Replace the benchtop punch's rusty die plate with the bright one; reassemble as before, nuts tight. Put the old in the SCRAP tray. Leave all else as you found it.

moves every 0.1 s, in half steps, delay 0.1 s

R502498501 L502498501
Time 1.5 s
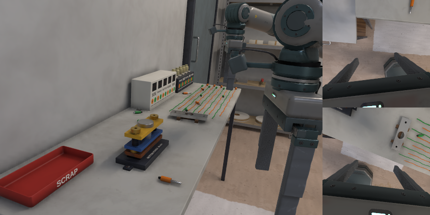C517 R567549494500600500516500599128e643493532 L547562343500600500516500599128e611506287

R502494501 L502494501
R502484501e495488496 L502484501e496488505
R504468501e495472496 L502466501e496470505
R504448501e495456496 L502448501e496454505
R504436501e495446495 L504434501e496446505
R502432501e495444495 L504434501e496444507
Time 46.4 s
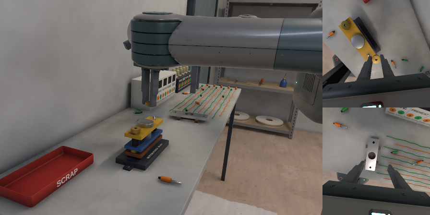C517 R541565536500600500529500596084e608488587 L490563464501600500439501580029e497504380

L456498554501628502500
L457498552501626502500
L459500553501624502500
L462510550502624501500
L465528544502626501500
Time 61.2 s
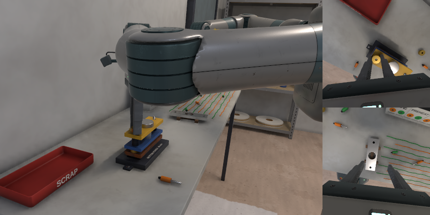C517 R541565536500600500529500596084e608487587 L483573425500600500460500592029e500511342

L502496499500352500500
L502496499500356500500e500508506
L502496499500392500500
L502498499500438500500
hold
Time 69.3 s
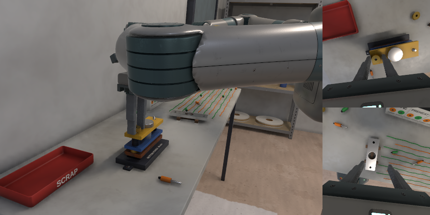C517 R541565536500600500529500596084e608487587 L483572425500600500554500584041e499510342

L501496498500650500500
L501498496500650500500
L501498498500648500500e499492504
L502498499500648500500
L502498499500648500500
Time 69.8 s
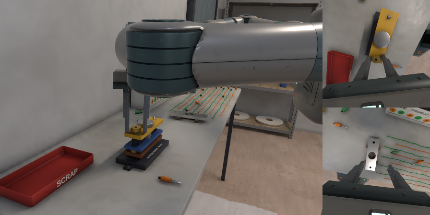C517 R541565536500600500529500596084e608488587 L483572425500600500600500494041e499509342

L502498499500650500500
L501498498500650500500
L501498498500650500500e499496502
L501498498502648501500
L503498497502648501500
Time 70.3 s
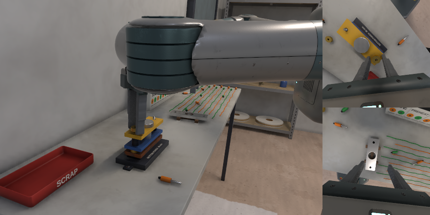C517 R541565536500600500529500596084e608487587 L483572425500600499542499409041e499507342

L503500497500648500500e499496502
L503500497500648500500
L501498498500648500500
L501498498500648500500
L501498498500636500500e499496504
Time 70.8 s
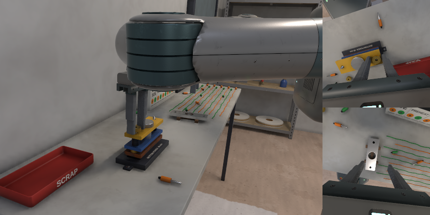C517 R541565536500600500529500596084e608487587 L483572425500600500441500419041e499506342

L501498498500562500500
L502498499500472500460
L502498499502398501500e499502502
L502498499502366501500
L502498499502354501500
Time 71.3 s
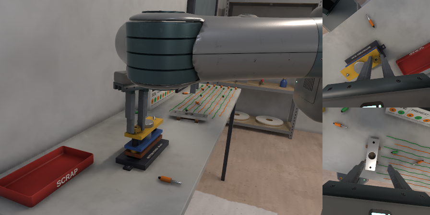C517 R541565536500600500529500596084e608487587 L483572425500600500435500424029e499506342

L502498499500352500500
L502498499500350500500e499502502
L502498499500350500500
L502498499500352500500
L502498499500352500500
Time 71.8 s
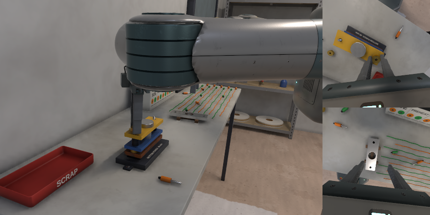C517 R541565536500600500529500596084e608487587 L483572425500600500534500406029e499506342

L502498499500352500500
L502498499500350500500e500502500
L502498499500350500500
L502498499499350502500
L502498499499352502500
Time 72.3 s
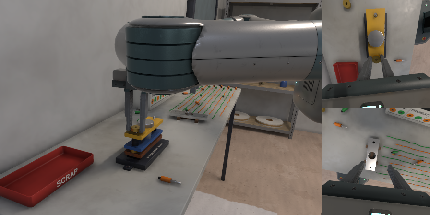C517 R541565536500600500529500596084e608487587 L483572425501600500599499485029e499507342

L502498499499352502500
L502498499500352500500e500504500
L502498499500350500500
L502498499499350502500
L502498499499350502500
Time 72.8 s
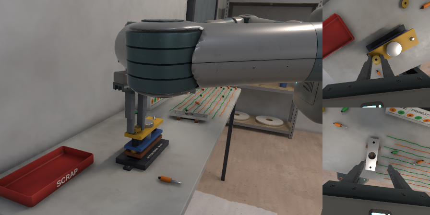C517 R541565536500600500529500596084e608488587 L483572425501600500561500579029e499509342

L502498499499352502500
L502498499500352500500
L504498499500352500500e500504500
L504498499500350500500
L504498499500350500500
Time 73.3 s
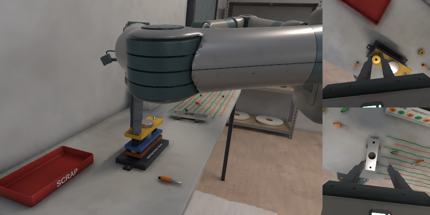C517 R541565536500600500529500596084e608488587 L483572425500600500460500592029e499511342

L502498499500352500500
L502498499500356500500
L502498499500392500500
L502498499500438500500
L502498499500476500500
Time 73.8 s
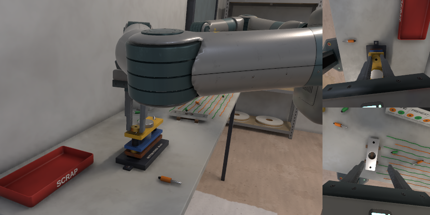C517 R541565536500600500529500596084e609488587 L483572425500600500402500520029e499512342

hold
hold
hold
L502498499500544500512
L502498499500590500500e499492502
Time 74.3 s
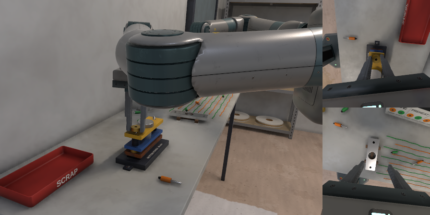C517 R541565536500600500529500596084e609488587 L483572425500600500401500515029e499512342

L502498499500626500500
L502498499500638500500
L502500499500642500500
L501500498500644500500e499494504
L501498498500644500500
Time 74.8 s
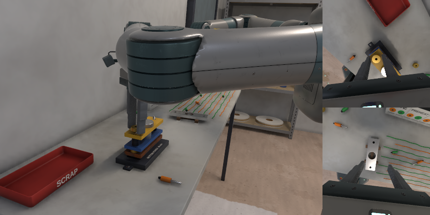C517 R541565536500600500529500596084e608487587 L483572425500600500450500586041e499511342

L501498496500644500500
L503498497500644500500
L501498496500644500500e498488499
L501498498500644500500
L501498498500644500500
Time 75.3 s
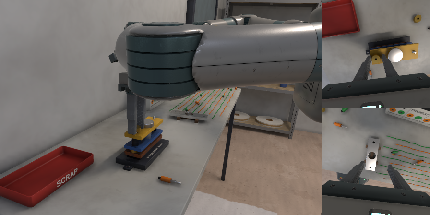C517 R541565536500600500529500596084e608487587 L483572425500600500548500587041e499510342

L502498499500644500500
L502498499500644500500
L503500497500644500500e500492500
L501498498500644500500
L501498498500644500500
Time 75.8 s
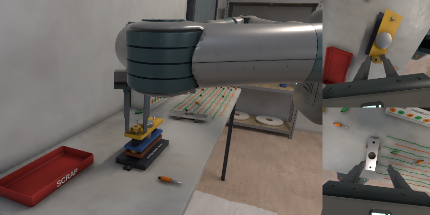C517 R541565536500600500529500596084e609488587 L483572425500600500600500503041e499508342

L501498498500644500500
L502500499500646500500
L501500496500646500500
L503498497500644500500e499496502
L501498496502642501500
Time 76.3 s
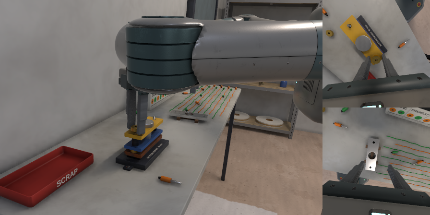C517 R541565536500600500529500596084e608487587 L483572425500600499553499415041e499507342

L502498499502620501500
L501500498500542500500
L502498499500458500460e498498506
L501498498500392500500
L502498499500366500500
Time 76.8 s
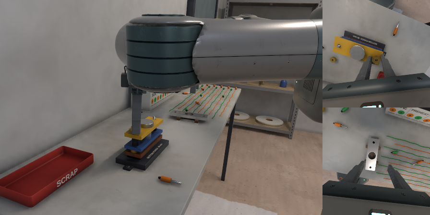C517 R541565536500600500529500596084e608487587 L483572425500600500517500401027e499507342

L502498499500358500500
L502498499500356500500e500502500
L503498497500356500500
L503498497500356500500
L503498497500356500500
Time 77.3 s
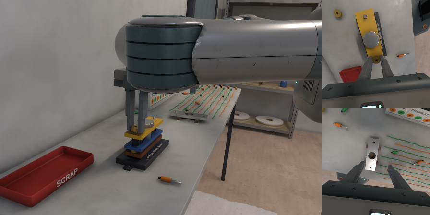C517 R541565536500600500529500596084e608487587 L483572425500600500592500462027e499507342

L503498497500356500500
L503498497500354500500
L503498497500354500500e499502502
L503498497500356500500
L505498497500356500500
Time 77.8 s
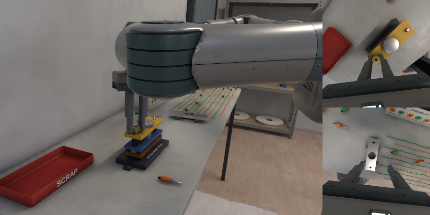C517 R541565536500600500529500596084e608487587 L483572425500600500580500560027e499509342

L505498497500356500500
L505498497500356500500
L505498497500356500500
L505498497500356500500e499502504
L504496499500356500500
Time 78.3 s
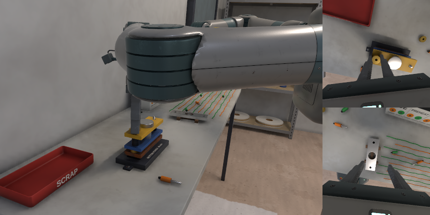C517 R541565536500600500529500596084e608488587 L483572425500600501489499599027e499510341

L504496499500356500500
L504494499501356498500
L504494499501358498500
L504494499500372500500
L502494499500412500500
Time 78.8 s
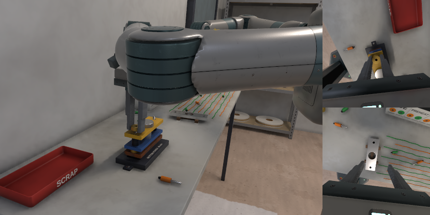C517 R541565536500600500529500596084e609488587 L483571425500600500409500542027e499511342

hold
L502496499
hold
hold
L502480499
L502464501500506500500
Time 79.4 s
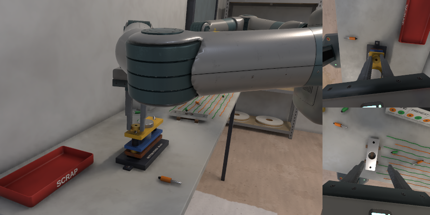C517 R541565536500600500529500596084e609488587 L483571425500600500401500515027e499512342

L496450507500530500500
L488452515500560500500e493468525
L477464525500594500500e492470531
L469480531500618500500
L468494535500632500500
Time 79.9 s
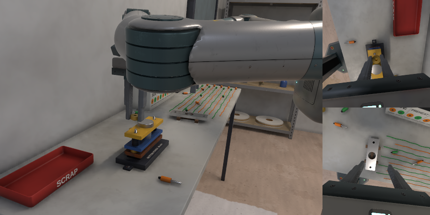C517 R541565536500600500529500596084e608487587 L481563427500600500409500541027e498507345

L467496537500636500500
L468496535502638501500
L468498535502638501500e494492544
L468498535502638501500e494488544
Re496494501 L468498535499638502500
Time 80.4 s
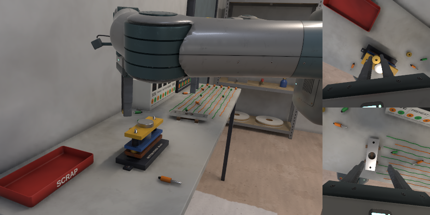C517 R541565536500600500529500596084e608488587 L474563435501600500482500598027e497506354

L468498535499636502500
L468496535499636502500
L470508533500636500500
L471518531502636501500
L477548525502638501500
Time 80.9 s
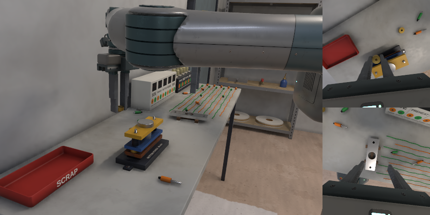C517 R541565536500600500529500596084e608487587 L467563443500600499571500570027e496503363

L483580516502636501500
L492612508500632500500
L498630501499622502500
L501626498499588502500e508566508
L502608499e509556506
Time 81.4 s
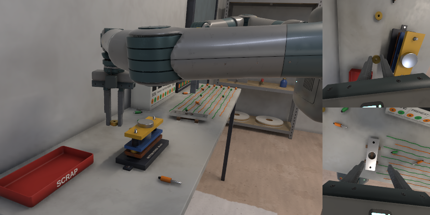C517 R541565536500600500529500596084e608487587 L464580447501600499598499482027e497512369

L502580499502518501500e506542508
L502554499e505528505
L501530496e503518505
hold
hold
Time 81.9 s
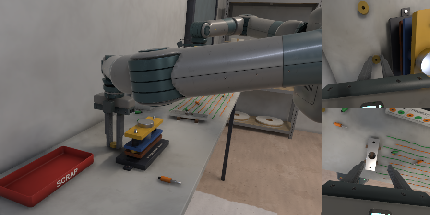C517 R541565536500600500529500596084e608488587 L464597447500600500592500462027e498520369

L502498499
hold
hold
L502498499500500500517
hold
hold
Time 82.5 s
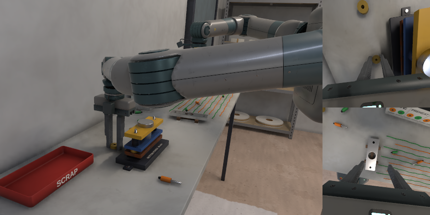C517 R541565536500600500529500596084e608488587 L464598447500600500592500462028e498521369

hold
L501488498
L501468498
L501440498
L501414496
L503394497
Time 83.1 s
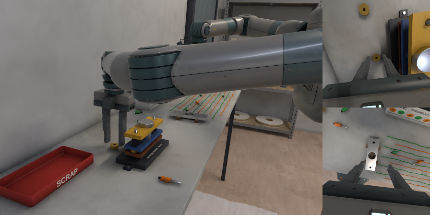C517 R541565536500600500529500596084e608488587 L464592447500600500592500462044e498519369

L507382496
L520382495500500500507e494432492
L542388489e497438482
L569410482500500500510e498454470
L600442476e500478461
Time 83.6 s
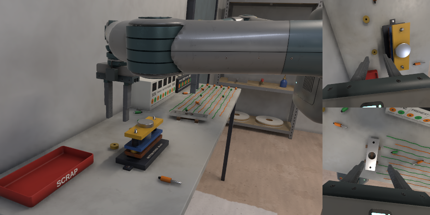C517 R541565536500600500529500596084e608488587 L468569446500600500592500462061e496507366

L614482471500500500507e502498455
L611510472
L589532477
L558548487
L527546493
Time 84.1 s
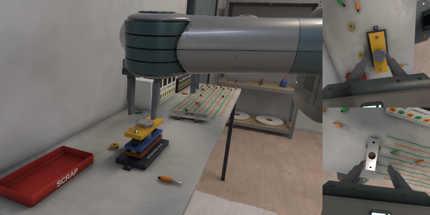C517 R541565536500600500529500596084e608488587 L488567441499600500592501462068e497505357

L509532496
L502514499
hold
hold
L502498499500500500460
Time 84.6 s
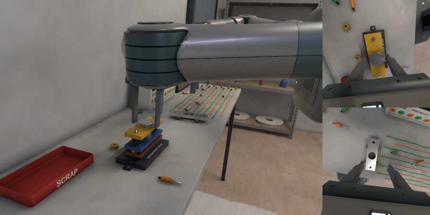C517 R541565536500600500529500596084e608488587 L490573441500600500592500462068e497509356

L502498499500500500460
L502498499500500500460
L502498499500500500490
L502498499500500500490
L502498499500500500490
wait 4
L502490499
L502480499
L501462498
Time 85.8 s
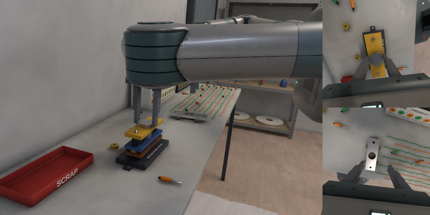C517 R541565536500600500529500596084e608488587 L490573441500600500592500462051e497509356

L501444496
L501430496
L503418497
L512414503
L524418511
